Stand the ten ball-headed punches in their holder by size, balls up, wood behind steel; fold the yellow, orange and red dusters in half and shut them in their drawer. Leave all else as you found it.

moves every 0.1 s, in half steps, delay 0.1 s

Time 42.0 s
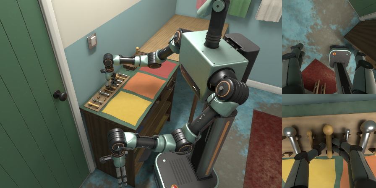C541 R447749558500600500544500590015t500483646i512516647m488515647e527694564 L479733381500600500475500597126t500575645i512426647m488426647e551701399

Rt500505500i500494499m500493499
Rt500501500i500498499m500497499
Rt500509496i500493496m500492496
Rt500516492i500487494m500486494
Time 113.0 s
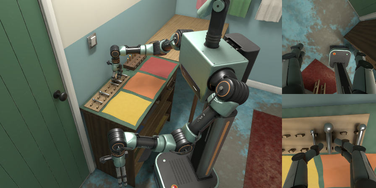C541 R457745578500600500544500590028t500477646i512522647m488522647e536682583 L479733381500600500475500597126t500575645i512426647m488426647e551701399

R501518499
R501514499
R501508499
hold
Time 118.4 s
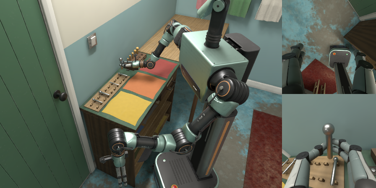C541 R466729606402511517520532593009t500488644i512514646m488514646e562653603 L479733381500600500475500597126t500575645i512426647m488426647e551701399

R556498594516530504500
R556498592516530501500
R557500596517532500500
R559502597516532498500
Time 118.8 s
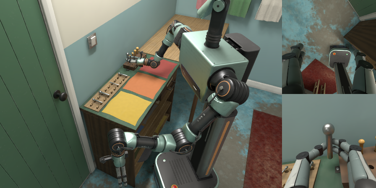C541 R477729626408506539539522589009t500488644i512514646m488514646e566654603 L479733381500600500475500597126t500575645i512426647m488426647e551701399

R557502596514532497500
R557504593513532496500
R554504593513530496500
R557506593511530494500
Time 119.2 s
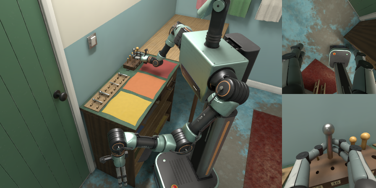C541 R489730646419504559559512580009t500488644i512514646m488514646e570656602 L479733381500600500475500597126t500575645i512426647m488426647e551701399

R559506594511532491500
R559506592510532490500
R551508582508528491500
R537512556504520496500
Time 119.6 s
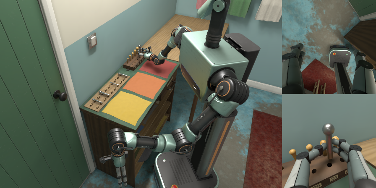C541 R501732666434503575575502566009t500488644i512514646m488514646e573661601 L479733381500600500475500597126t500575645i512426647m488426647e551701399

R523516531501512496500
R510514510
R503510500
hold
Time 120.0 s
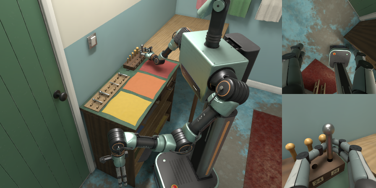C541 R505736672439504579580500561009t500488644i512514646m488514646e575666598 L479733381500600500475500597126t500575645i512426647m488426647e551701399

hold
R503496497
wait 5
Rt500524487i500477489m500477488
hold
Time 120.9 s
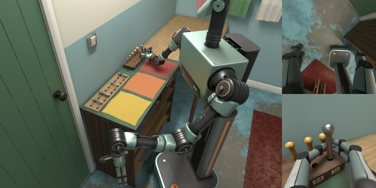C541 R505736672439504579580500561009t500488644i512514646m488514646e575668597 L479733381500600500475500597126t500575645i512426647m488426647e551701399

R501498501
R500502500
R501506499
R501506499
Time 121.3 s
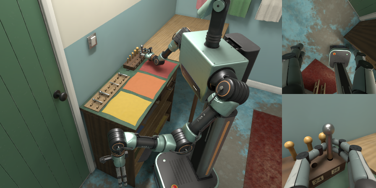C541 R505737672439504579579500561009t500488644i512514646m488514646e575669597 L479733381500600500475500597126t500575645i512426647m488426647e551701399

R503508500
R501508499
R504510499
R503508497
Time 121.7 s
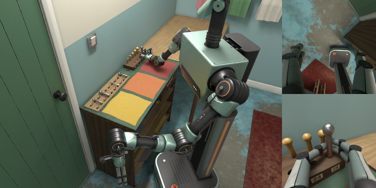C541 R505740672439504579579500561009t500488644i512514646m488514646e575672595 L479733381500600500475500597126t500575645i512426647m488426647e551701399

R504506499
hold
R501498499
hold
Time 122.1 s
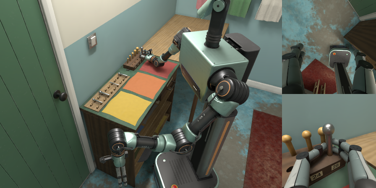C541 R505741672439504579579500561009t500488644i512514646m488514646e575675594 L479733381500600500475500597126t500575645i512426647m488426647e551701399

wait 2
Rt500515493i500486494m500486494
Rt500503499i500497499m500497499
Rt500499500i500501500m500501500
Rt500498500i500502500m500502500
Rt500497500i500503500m500503500
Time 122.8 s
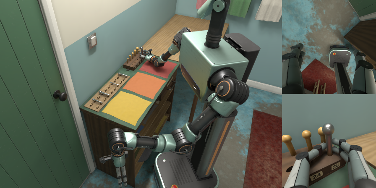C541 R505741672439504579579500561012t500486645i512515647m488515647e575675594 L479733381500600500475500597126t500575645i512426647m488426647e551701399

Rt500494500i500506500m500506500
Rt500492500i500507500m500507500
Ri500505500m500505500
hold
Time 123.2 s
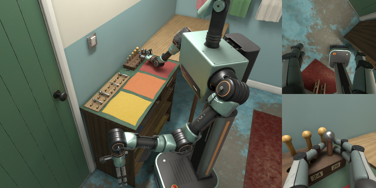C541 R505741672439504579579500561023t500480645i512520647m488520647e575675594 L479733381500600500475500597126t500575645i512426647m488426647e551701399

hold
R503498497t500499501
R507496493
R513494487
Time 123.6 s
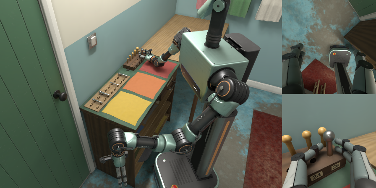C541 R505741672439504579579500561029t500476645i512523647m488523647e575675594 L479733381500600500475500597126t500575645i512426647m488426647e551701399

R515494482
R517492477
R518492476
R518492479
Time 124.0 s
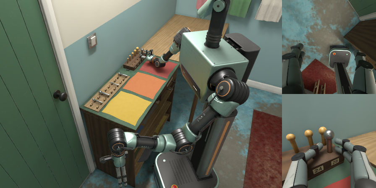C541 R508741669439504579580500561030t500476646i512523647m488523647e577672595 L479733381500600500475500597126t500575645i512426647m488426647e551701399

R517494483
R511496489
hold
R503498497
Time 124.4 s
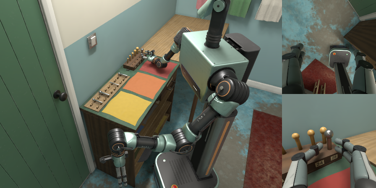C541 R510740666439504579580500561030t500476646i512523647m488523647e579669596 L479733381500600500475500597126t500575645i512426647m488426647e551701399

hold
hold
R494492486501496501500t500503500i500499500m500499500
R486486472500490503500t500507498i500495499m500495499
R476482456500482503500t500504499i500497500m500497500
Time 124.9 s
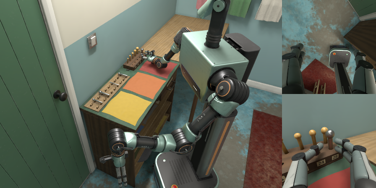C541 R509739664438503578578500562028t500477646i512522647m488522647e579669596 L479733381500600500475500597126t500575645i512426647m488426647e551701399

R467478442500476503500t500499500i500499500m500499500
R457474427500470503500
R449474415499466501500i500501500m500501500
R440476410496462501500
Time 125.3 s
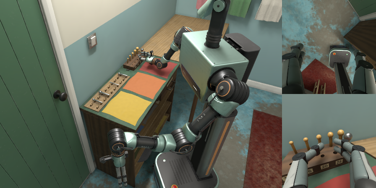C541 R501735651425503566566501575024t500478645i512520646m488520646e579664599 L479733381500600500475500597126t500575645i512426647m488426647e551701399

R437480410493462501500
R437482410493464501500
R439486411492466500500
R437488410490464499500
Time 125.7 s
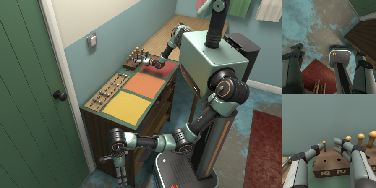C541 R487732632411505545545506589026t500478645i512521646m488521646e574658602 L479733381500600500475500597126t500575645i512426647m488426647e551701399

R436492411490464496500
R434494410490464496500
R433494408489466494500
R437494410489468492500
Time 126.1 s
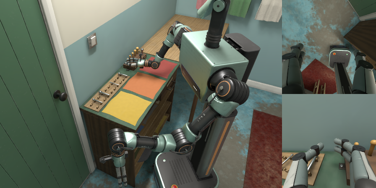C541 R473731614403509521522512597026t500478645i512521646m488521646e568655603 L479733381500600500475500597126t500575645i512426647m488426647e551701399

R436494408487468490500
R436494408487468487500
R437494407487468485500
R440494407486470480500
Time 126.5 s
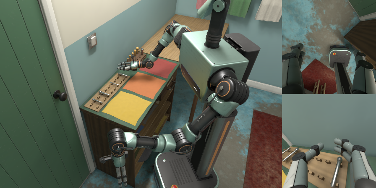C541 R461731597401516501504519598026t500478645i512521646m488521646e562655603 L479733381500600500475500597126t500575645i512426647m488426647e551701399

R440494407487472476500
R446494410490474473500
R450494414491476469500
R457494424493482468500
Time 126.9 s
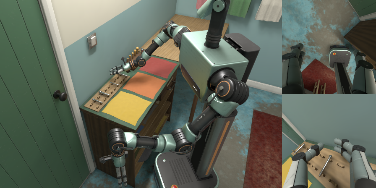C541 R447731576408533477487529595026t500478645i512521646m488521646e556655602 L479733381500600500475500597126t500575645i512426647m488426647e551701399

R466494435496488467500
R480494444496490473500
R493494462497492483500
R498496479500498489500
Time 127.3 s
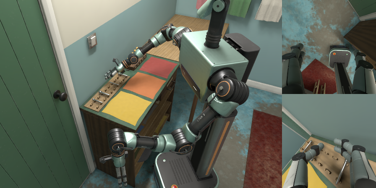C541 R440731563419549468485536592026t500478645i512521646m488521646e553660601 L479733381500600500475500597126t500575645i512426647m488426647e551701399

R496496490501502490500
R496496490503504491500
R496494487503502491500
R498496484500500492500
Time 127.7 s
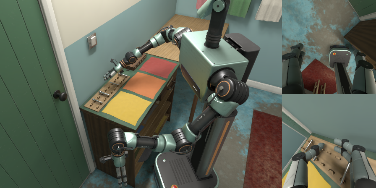C541 R439731561422555469488536592026t500478645i512521646m488521646e552662600 L479733381500600500475500597126t500575645i512426647m488426647e551701399

R497494486500500492500
R500496486500500492500
R496496479503502483500
R491496466504504470500
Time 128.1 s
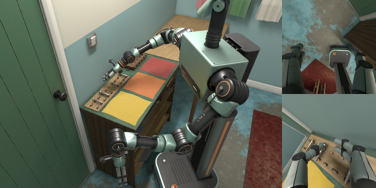C541 R438731558426560469491537592026t500478645i512521646m488521646e551665598 L479733381500600500475500597126t500575645i512426647m488426647e551701399

R488496460505508463500
R493500459507510462500
R498504465508512463500
R500506469508514463500
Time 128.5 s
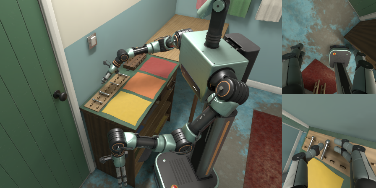C541 R436731551442577475505535594026t500478645i512521646m488521646e547678590 L479733381500600500475500597126t500575645i512426647m488426647e551701399

R501510473510516462500
R501512473511516463500
R504514473511516463500
R504516476511516463500
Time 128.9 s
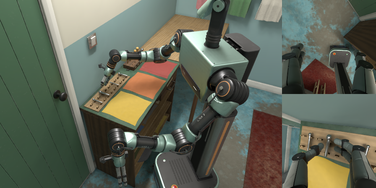C541 R435734545462591485523525594026t500478645i512521646m488521646e536691574 L479733381500600500475500597126t500575645i512426647m488426647e551701399

R504516476511516463500
R504516476513516465500
R506516480511514469500
R506514483510512473500
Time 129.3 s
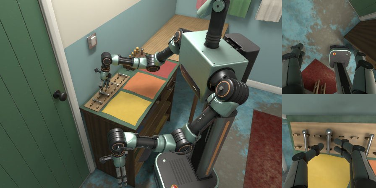C541 R436738541486599495538511592026t500478645i512521646m488521646e524696557 L479733381500600500475500597126t500575645i512426647m488426647e551702399

R506510489507508479500
R504506490507506484500
R504502496506504491500
R504500496
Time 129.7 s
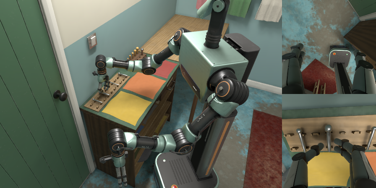C541 R437741538499600500544501590026t500478645i512521646m488521646e516695547 L479733381500600500475500597126t500575645i512426647m488426647e551702399

hold
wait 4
R501498501
hold
hold
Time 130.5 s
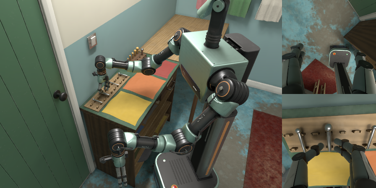C541 R437741538500600500544500590026t500478645i512521646m488521646e516695546 L479733381500600500475500597126t500575645i512426647m488426647e551702399

R503498500
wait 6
R501502499
R503508500
R503516500
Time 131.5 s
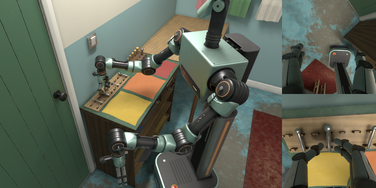C541 R437742539500600500544500590026t500478645i512521646m488521646e516695546 L479733381500600500475500597126t500575645i512426647m488426647e551702399

R503520500
R504522499
R504522499
R503518500
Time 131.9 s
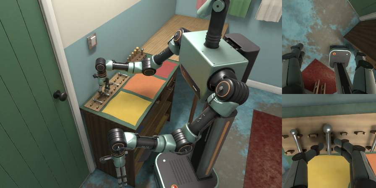C541 R438746539500600500544500590026t500478645i512521646m488521646e516695546 L479733381500600500475500597126t500575645i512426647m488426647e551702399

R501512499
R501504499
hold
hold
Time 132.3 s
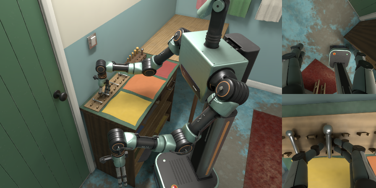C541 R437749538500600500544500590026t500478645i512521646m488521646e517696545 L479733381500600500475500597126t500575645i512426647m488426647e551702399

Rt500505500i500495500m500495500
hold
Rt500505500i500495500m500495500
Rt500505500i500495500m500495500
Rt500505500i500495500m500495500
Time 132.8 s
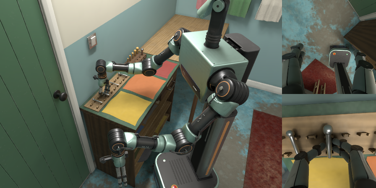C541 R437749538500600500544500590016t500483645i512516646m488516646e517696545 L479733381500600500475500597126t500575645i512426647m488426647e551702399

R503498500t500505500i500495500m500495500
Rt500501500i500499500m500499500
Rt500510496i500493497m500493497
Rt500519490i500486493m500486493
Rt500526485i500480490m500480490
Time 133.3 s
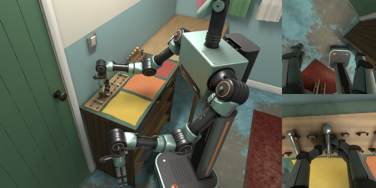C541 R437749539500600500544500590010t500486646i512513647m488513647e517696545 L479733381500600500475500597126t500575645i512426647m488426647e551702399

Rt500524486i500481491m500481491
Rm500481491
Rt500523488i500480491
Rm500480491
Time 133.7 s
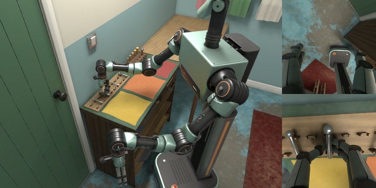C541 R437749539500600500544500590007t500488644i512512646m488512646e517696545 L479733381500600500475500597126t500575645i512426647m488426647e551702399

hold
hold
hold
R503494500
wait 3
R501490499
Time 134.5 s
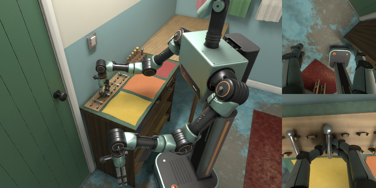C541 R437749539500600500544500590007t500488644i512512646m488512646e517696545 L479733381500600500475500597126t500575645i512426647m488426647e551702399

R501482499
R501472499
R503468500499500501500
R504464504494498509500
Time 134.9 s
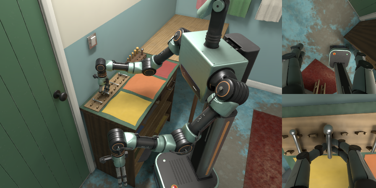C541 R437745538500600500544500590007t500488644i512512646m488512646e517695546 L479733381500600500475500597126t500575645i512426647m488426647e551702399

R504466510490494516500
R504470516487490524500
R506474517485488530500
R507476518483488534500
